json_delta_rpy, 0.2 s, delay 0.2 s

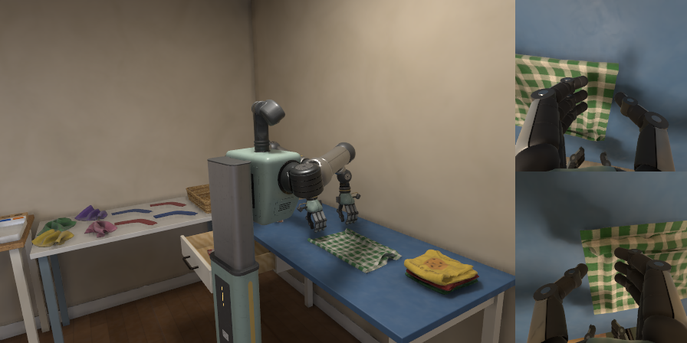R 601 16 918, -6 -12 -99, -14 -98 13, 40, tips 0 -30 145, 23 28 147, 0 28 147, -23 28 147. L 408 52 917, 3 -13 -99, 15 98 -12, 40, tips 0 30 145, 23 -28 147, 0 -28 147, -23 -28 147. Base. Camera -759 -1099 1559, 57 80 -21, 81 -59 -5

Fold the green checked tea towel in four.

{"right": {"position": {"x": 0.9, "y": 1.5, "z": -12.0}}, "left": {"position": {"x": -0.2, "y": 0.2, "z": -11.8}}}
